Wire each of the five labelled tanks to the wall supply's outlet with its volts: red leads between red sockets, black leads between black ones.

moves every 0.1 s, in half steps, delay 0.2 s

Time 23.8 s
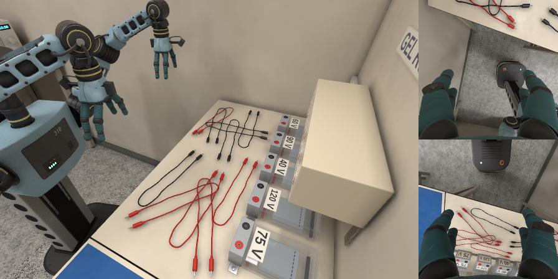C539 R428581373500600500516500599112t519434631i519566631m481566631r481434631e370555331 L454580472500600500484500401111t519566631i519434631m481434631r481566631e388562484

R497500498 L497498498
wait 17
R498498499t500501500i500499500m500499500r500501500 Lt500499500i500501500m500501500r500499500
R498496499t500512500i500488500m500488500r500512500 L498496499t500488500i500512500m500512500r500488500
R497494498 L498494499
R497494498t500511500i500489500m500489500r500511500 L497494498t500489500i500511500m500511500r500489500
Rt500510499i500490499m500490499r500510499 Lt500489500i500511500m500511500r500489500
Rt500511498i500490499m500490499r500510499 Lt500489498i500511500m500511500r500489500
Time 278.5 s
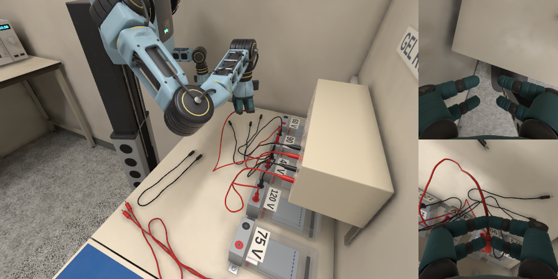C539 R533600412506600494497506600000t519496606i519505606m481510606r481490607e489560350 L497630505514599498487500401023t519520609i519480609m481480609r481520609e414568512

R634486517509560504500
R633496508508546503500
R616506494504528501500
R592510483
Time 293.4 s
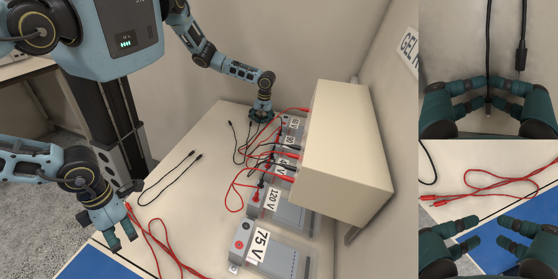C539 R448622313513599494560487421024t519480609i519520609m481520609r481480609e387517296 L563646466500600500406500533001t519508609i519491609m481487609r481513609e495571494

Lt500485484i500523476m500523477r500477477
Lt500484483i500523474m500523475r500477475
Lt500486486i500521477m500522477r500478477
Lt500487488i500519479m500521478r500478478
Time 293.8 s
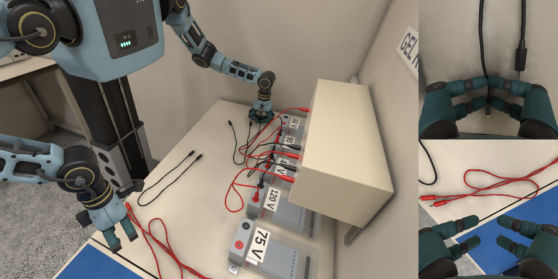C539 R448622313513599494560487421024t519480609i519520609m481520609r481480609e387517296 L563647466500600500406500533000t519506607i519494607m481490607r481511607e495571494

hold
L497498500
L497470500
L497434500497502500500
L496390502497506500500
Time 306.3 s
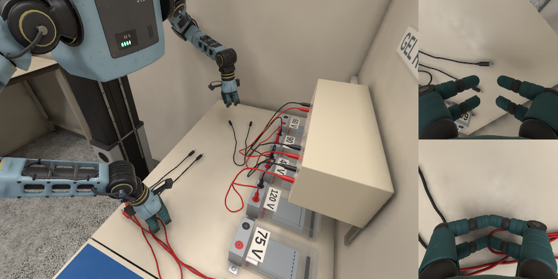C539 R463645338526596515550500413000t519497609i519506610m481506608r481494608e387553308 L525622465513599494481509598023t519520609i519480609m481480609r481520609e471549525

R518360489506502499500
R537334480509504502500
R559318471513504502500
R573316462515504503500
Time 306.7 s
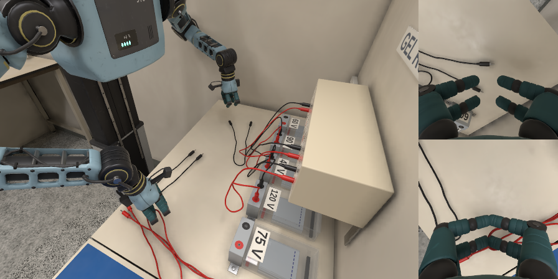C539 R464628336526595516549501413000t519497609i519506610m481506608r481494608e386544303 L525622465513599494481508598023t519520609i519480609m481480609r481520609e471549525

R580324459515504503500
R572340463515504503500
R552366473516506502500
R532394484516506502500
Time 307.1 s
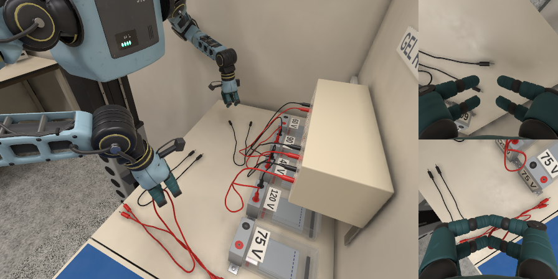C539 R477598330525594522546509412000t519497608i519506610m481506608r481494608e390533297 L525622465513599494481508598023t519520609i519480609m481480609r481520609e471549525

R513418492516506502500
R504436498515504503500
R500450500515504503500
R500458500515506503500
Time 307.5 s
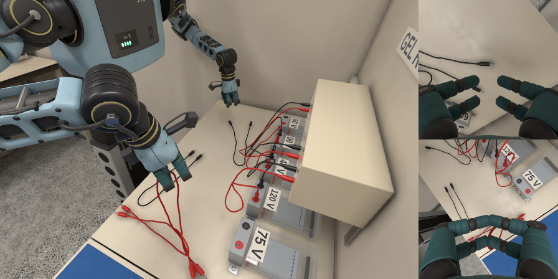C539 R482580327524592530543518411000t519497608i519506610m481506608r481494608e394533296 L525622465513599494481508598023t519520609i519480609m481480609r481520609e471549525

R500464500514506501500
R498466499513506502500
R497468500513506502500
R497466500515506503500
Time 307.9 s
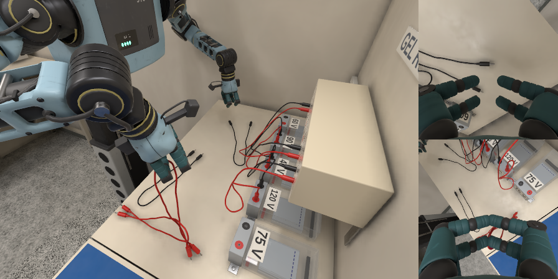C539 R483573327524590537540526412000t519497608i519506610m481506608r481494608e394532296 L525622465513599494481508598023t519520609i519480609m481480609r481520609e471549525

R497460500515506503500
R498450499515506503500
R498432499513506502500
R499418502512504501500
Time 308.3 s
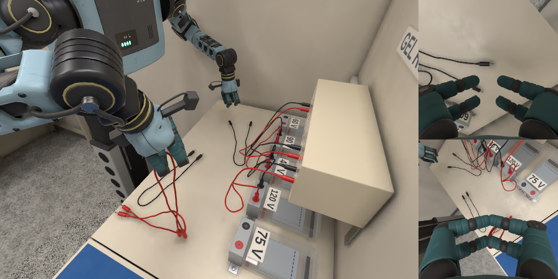C539 R483568327523587543536533413000t519497608i519506610m481506608r481494608e394531295 L525622465513599494481508598023t519520609i519480609m481480609r481520609e471549525

R500410507509504502500
R503418517506504502500
R509438532502504501500
R516466549499504502500
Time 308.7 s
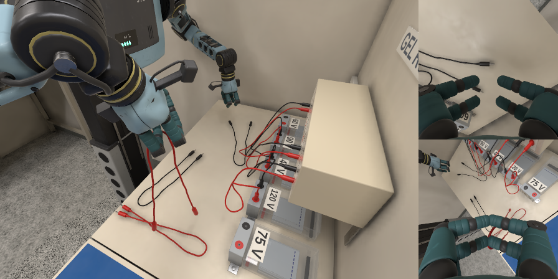C539 R483553327524584548533540414000t519497608i519506610m481506608r481494608e397530295 L525622465513599494481508598023t519520609i519480609m481480609r481520609e471549525

R523492567499504502500
R529512586499504502500
R536520603499504502500
R542524622497504500500
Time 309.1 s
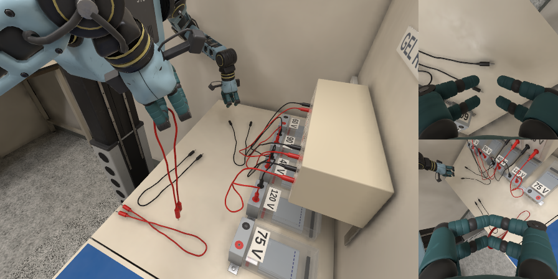C539 R485547334524585548530540414000t519497608i519506610m481506608r481494608e405534294 L525622465513599494481508598023t519520609i519480609m481480609r481520609e471549525

R549524640
R552524655498504499500
R557522666498504499500
R557522669498504499500
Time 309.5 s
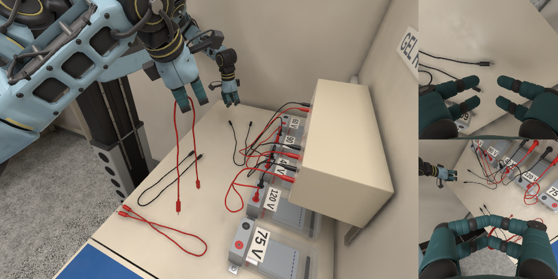C539 R493552356524586546528539412000t519497608i519506610m481506608r481494608e420541296 L525622465513599494481508598023t519520609i519480609m481480609r481520609e471549525

R555522662498504499500
R550524648498504499500
R544524629498504499500
R537524609498506499500
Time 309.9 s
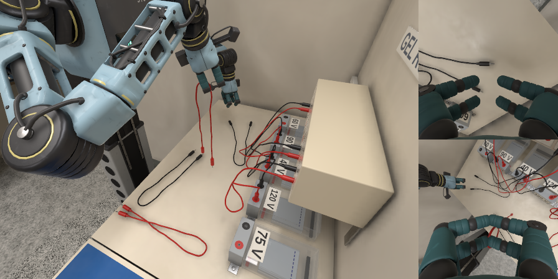C539 R504556384524587544526538411000t519497608i519506610m481506608r481494608e446547307 L526622465513599494481508598023t519520609i519480609m481480609r481520609e471549525

R529526589497506500500
R522530568496508502500
R514540545493512502500
R504546518493516502500
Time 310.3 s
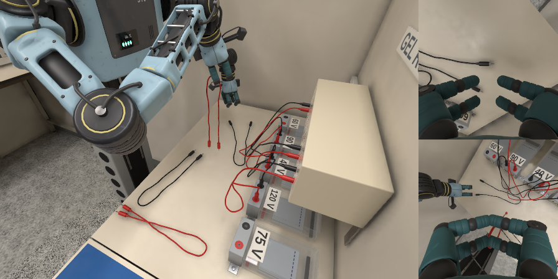C539 R510560403525588541523536409000t519497608i519506610m481506608r481494608e460547321 L526622465513599494481508598023t519520609i519480609m481480609r481520609e471549525

R492550484490520503500
R482548460489520505500
R479546447486522505500
R481548449485522507500
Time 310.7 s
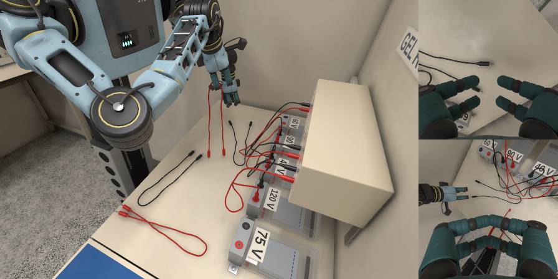C539 R512567407526590535515533407000t519497608i519506610m481506608r481494608e463549326 L526622465513599494481509598023t519520609i519480609m481480609r481520609e471549525

R481550451485522507500
R478558449487520508500
R475574439487520508500e458514469
R469596428487522508500e442518460
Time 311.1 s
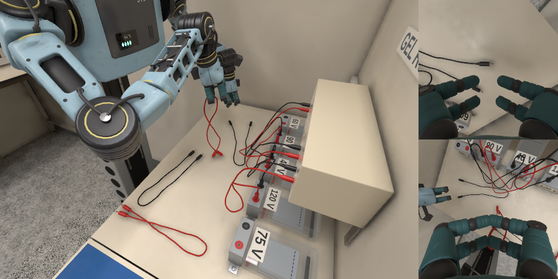C539 R508577397527593523500524403000t519497608i519506610m481506608r481494608e458551322 L525622465513599494481509598023t519520609i519480609m481480609r481520609e471549525

R463622411485522507500e426522456
R459642403485522507500e413524456
R457656399485520507500e408524463
R457660399485520507500e416522473
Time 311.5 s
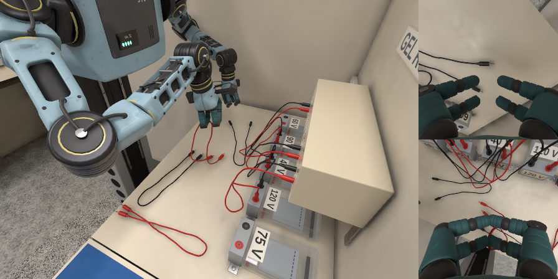C539 R505591386525596514488518402000t519497608i519506610m481506608r481494608e449555316 L526622465513599494481509598023t519520609i519480609m481480609r481520609e471549525

R458660405485522507500e427522484
R462650413486522505500e443520493
R467630426486520505500
R474602444489516505500
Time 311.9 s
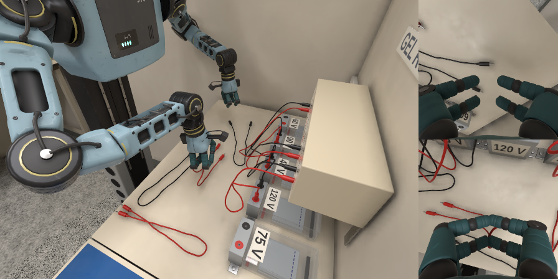C539 R497622367522598502474508404000t519497608i519506610m481506608r481494608e435559310 L525622465513599494481509598023t519520609i519480609m481480609r481520609e471549525

R483564465492512504500
R491534481
R495512494497504500500
hold
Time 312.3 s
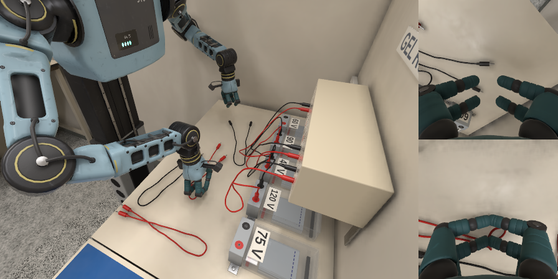C539 R493639357519598494465501406000t519497608i519506610m481506608r481494608e429562311 L525622465513599494481509598023t519520609i519480609m481480609r481520609e471549525

hold
hold
hold
R498506499
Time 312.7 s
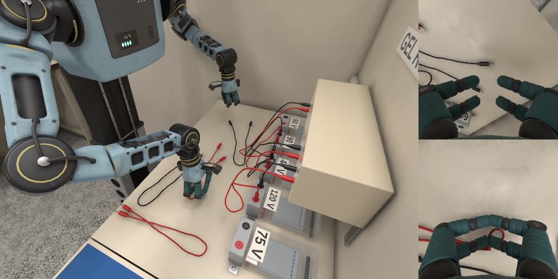C539 R493640357519598493464500407000t519497608i519506610m481506608r481494608e429562311 L525622465513599494481509598023t519520609i519480609m481480609r481520609e471549525

R498512499t500512487i500480476m500482480r500518480
R498514499t500497496i500495491m500497493r500503493
R497512500t500485500i500514498m500514500r500486500
Rt500482501i500519500m500519501r500481501
Rt500483503m500521503r500478503
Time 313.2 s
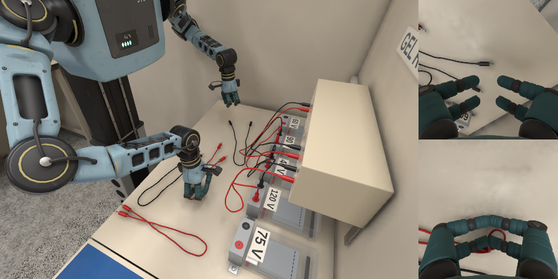C539 R493641357519598493464500407000t519495607i519506608m481506607r481494607e429563312 L526622465513599494481509598023t519520609i519480609m481480609r481520609e471549525

R498500499m500512502r500488502
R498498499m500505501r500496501
R498490499t500498500
R498478499
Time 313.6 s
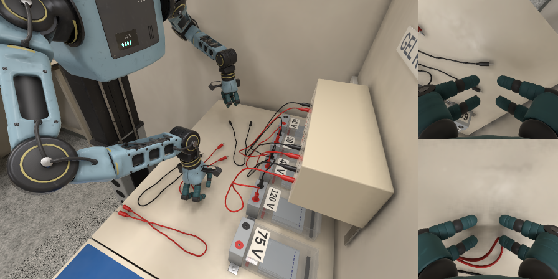C539 R493642357519598493464500407030t519477609i519523609m481525609r481475609e429563312 L525622465513599494481509598023t519520609i519480609m481480609r481520609e471549525

R498462499
R498450499m500499500e502482484
R499434502e504478481
R497428500e504476481
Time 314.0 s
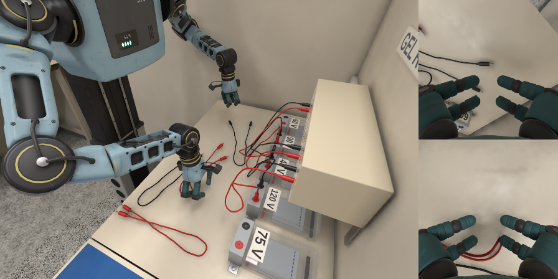C539 R493638356519598493464500407033t519475609i519524609m481525610r481475609e428562311 L526622465513599494481509598023t519520609i519480609m481480609r481520609e471549525

R497444500
hold
R498492499500500500500
hold
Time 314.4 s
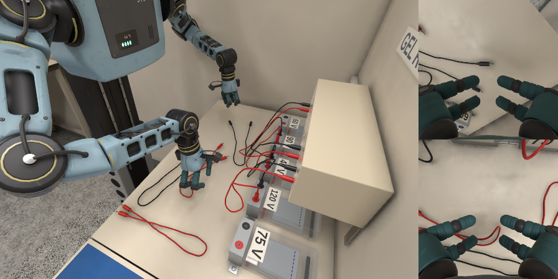C539 R493628357519598493464500407033t519475609i519524609m481524609r481475609e429559308 L526622465513599494481509598023t519520609i519480609m481480609r481520609e471549525

hold
R479498482500504500500t500502499i500497499m500497499r500503499 L487500473502490501500
R455494460502508501500t500509495i500487493m500487493r500513493 L479502445502476504500
R430492434502514501500t500503499i500496498m500496498r500504498 L467502414502458507500e514582441
R413490416504520501500t500509495i500487492m500487492r500513492 L462502393503444510500e508606414
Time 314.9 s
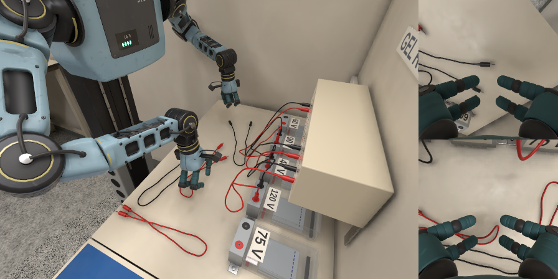C539 R493627356519598493464500407032t519476609i519524609m481524609r481476609e428558308 L525622464513599494480508598023t519520609i519480609m481480609r481520609e471550525

R401490405504526501500t500499502i500503503m500503503r500497503 L457504379501436513500
R395490400505530504500t500499502 L456508374501434516500
R395490400505530504500i500506505 L454514370499438514500
R395490400505532504500 L454522367499444514500
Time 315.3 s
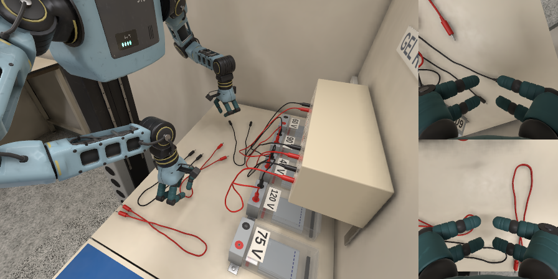C539 R477625341518598493452502412016t519482607i519515605m481515605r481485605e413550300 L519624445507600500448504585023t519520609i519480609m481480609r481520609e473566512

R397488404505530504500 L452536366498454509500
R400488407505526504500 L454552374498466503500
R413490419503520502500 L462564400497480500500
R429490435502514501500 L473570435
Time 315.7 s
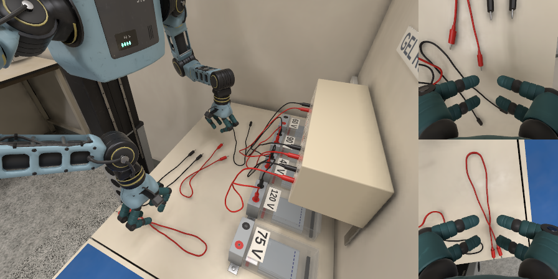C539 R459624324515599493437504423023t519480609i519519609m481520609r481480609e395534296 L511628422500600501423499564023t519520609i519480609m481480609r481520609e473580490

R456494462 L485552469
R479496485499504502500
hold
R499498502 L499502504498500499500
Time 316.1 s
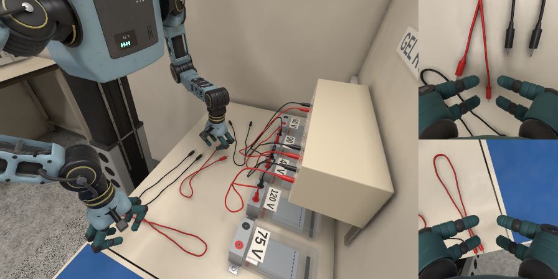C539 R449622313514599494431505428023t519480609i519520609m481520609r481480609e386520297 L507638410500600501419499559023t519520609i519480609m481480609r481520609e471584478

hold
hold
hold
hold
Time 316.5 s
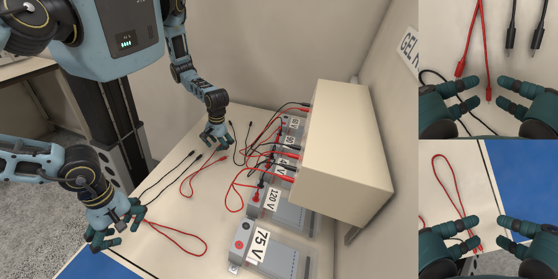C539 R448622312513599493430504428023t519480609i519520609m481520609r481480609e385519297 L507639410500600500419500559023t519520609i519480609m481480609r481520609e471584478

R501498506 L501500506
hold
L501500506
hold
hold
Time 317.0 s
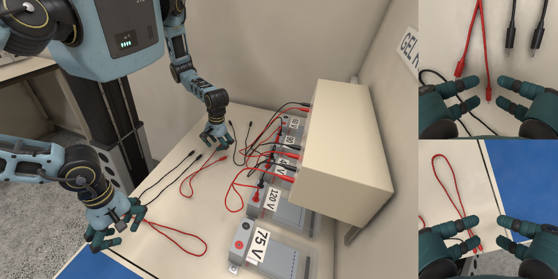C539 R448622313513599493430504428023t519480609i519520609m481520609r481480609e385519297 L507639410500600500419500559023t519520609i519480609m481480609r481520609e471583478

hold
L499510502
L499520504499498502500
L499530504
L499532504
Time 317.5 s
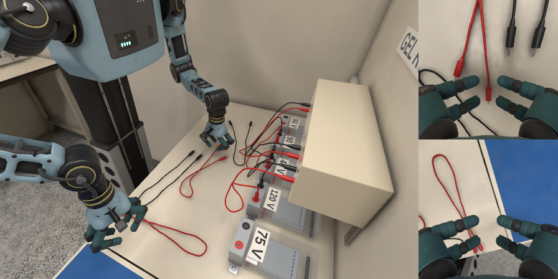C539 R448622313513599493430504428023t519480609i519520609m481520609r481480609e385519297 L507640411500600500419500559023t519520609i519480609m481480609r481520609e471583478

L499530502498500499500
L499524502
L499514502
hold
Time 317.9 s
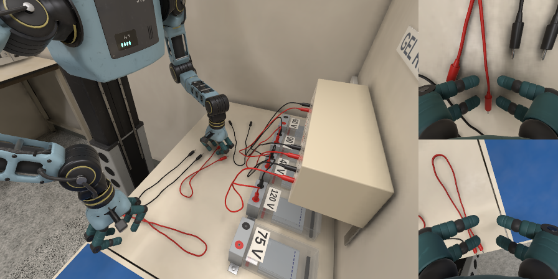C539 R448622313513599493430504428023t519480609i519520609m481520609r481480609e385519297 L507645411500600500419500558023t519520609i519480609m481480609r481520609e470584478

hold
Lr500501501
Lt500501501
Lt500496501i500505501m500504501r500496501
L499506504
L499508504t500495500i500505500m500505500
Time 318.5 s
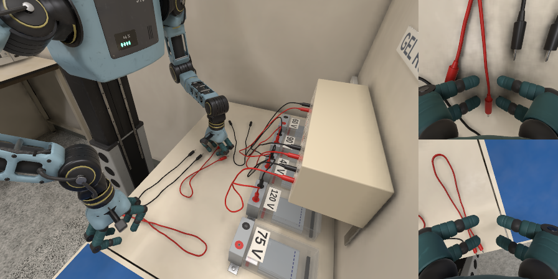C539 R448622313513599493430504428023t519480609i519520609m481520609r481480609e385519297 L507646411500600499419500559023t519519609i519480609m481480609r481519608e470584478

Lt500495500i500505500m500505500r500495500
L500508503t500495500i500505500m500505500
L500508503t500496501m500504501r500496501
Lt500496501i500504501m500504501r500496501
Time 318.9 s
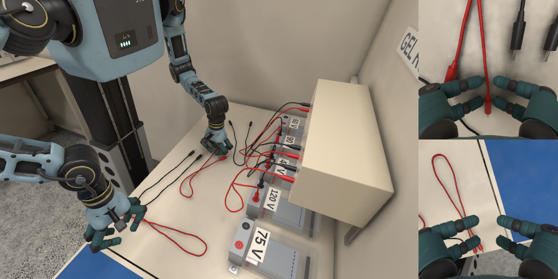C539 R448622313513599493430504428023t519480609i519520609m481520609r481480609e385519297 L507646411500600499419501559012t519514608i519486609m481485608r481515608e470583478

Lt500496501i500504501m500498501r500501501
R500500503 Lt500496501i500504501m500498501
Lt500496501i500504501
Lt500496501i500504501
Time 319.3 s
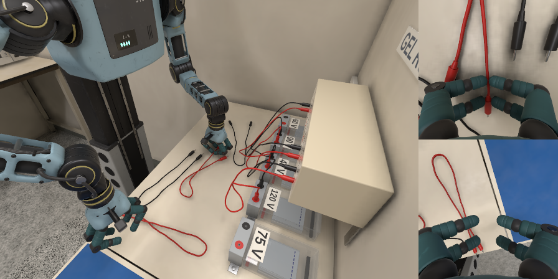C539 R448622313513599493430504428023t519480609i519520609m481520609r481480609e385519297 L507646411500600499419501559001t519509609i519491609m481488608r481512608e470584478

Lt500497498i500505497m500505498r500495498
Lt500491492i500515488m500516489r500484489
Lt500486485i500522476m500523478r500477478
Lt500485484i500523474m500523476r500477476
Lt500485485i500521476m500522477r500478477
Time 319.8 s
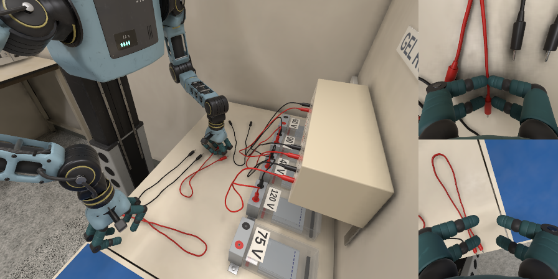C539 R448622313513599493430504428023t519480609i519520609m481520609r481480609e385519297 L507646411500600499419501559000t519506608i519493608m481489608r481511608e470584478

Li500520478m500521478r500479479
R500498503 Lt500486487
L500500503
L500476503491502496500
L502444504479502487500
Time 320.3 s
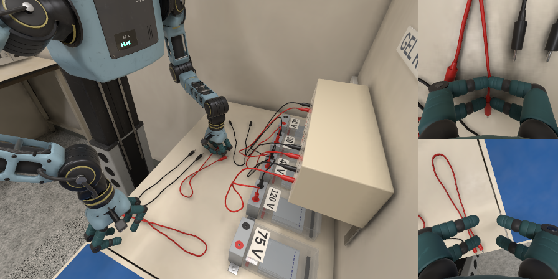C539 R448622313513599493430504428023t519480609i519520609m481520609r481480609e385519297 L507647411500600500419501559000t519505607i519495606m481490606r481510606e470584478

L505410506464504478500
L512390511451504472500
L530386517443502466500
L552390521437498464500
